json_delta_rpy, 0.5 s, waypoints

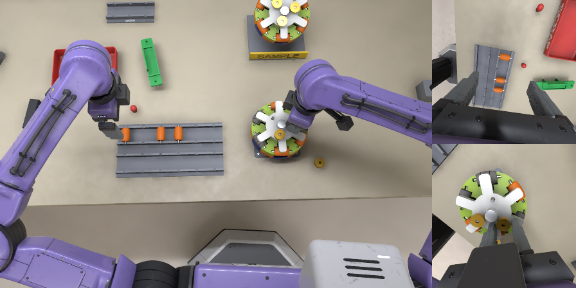R 464 -48 98, 0 0 -100, 93 -38 0, 32. L 438 365 175, 0 0 -100, 100 7 0, 94. Base. Camera 142 132 963, 29 1 -96, 5 -100 0

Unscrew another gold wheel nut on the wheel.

{"right": {"position": {"x": 5.5, "y": -0.4, "z": 0.4}, "rotation": {"roll": 0.0, "pitch": 0.0, "yaw": 34.8}, "grip": 0.22}, "left": {"position": {"x": 0.0, "y": -0.1, "z": 0.2}}, "base": {"forward": 0.1, "left": 0.0, "turn_left": 0.0}}
